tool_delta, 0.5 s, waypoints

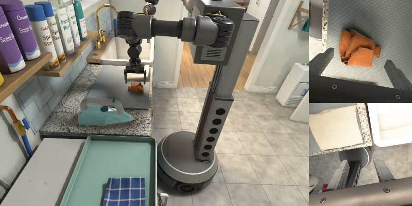R -23 454 1380, -1 99 -17, 1 17 98, 50. L -94 604 1011, 0 100 0, -100 0 0, 108. Base. Camera 681, 3 61 80, 100 -5 0

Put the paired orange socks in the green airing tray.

R500498500 L500500547499500500500 B500500500
